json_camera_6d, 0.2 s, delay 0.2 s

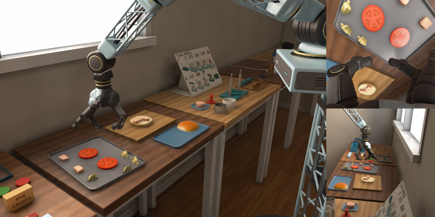R -227 80 1160, 1 93 36, -98 -6 17, 39, tips 0 -32 158, 30 125 157, 0 30 160, -30 125 157. Base. Camera 606, 0 -93 -36
{"arm": {"position": [-0.227, 0.080, 1.160], "rotation": [-0.175, 0.360, -0.916, -0.984, -0.058, 0.166], "gripper": 0.039, "thumb": [0.000, -0.032, 0.158], "index": [0.030, 0.125, 0.157], "middle": [0.000, 0.030, 0.160], "ring": [-0.030, 0.125, 0.157]}, "base": [0.000, 0.000, 0.000]}

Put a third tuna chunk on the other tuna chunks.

{"arm": {"position": [-0.290, 0.134, 1.061], "rotation": [0.512, 0.306, -0.803, -0.859, 0.182, -0.478], "gripper": 0.039, "thumb": [0.000, -0.033, 0.158], "index": [0.030, 0.124, 0.157], "middle": [0.000, 0.031, 0.160], "ring": [-0.030, 0.124, 0.157]}, "base": [0.000, 0.000, 0.000]}
